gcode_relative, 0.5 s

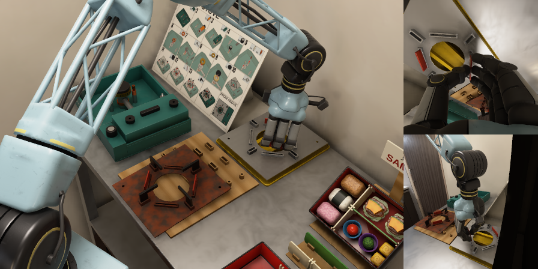R 781 -101 84, -10 8 -99, -89 -45 5, 0, tips 0 -12 176, 30 10 178, 0 10 178, -30 9 178. Camera -116 -457 969, 61 41 -68, 56 -83 1

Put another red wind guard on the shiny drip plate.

G91 G1 X0.1 Y0.1 Z-4.9
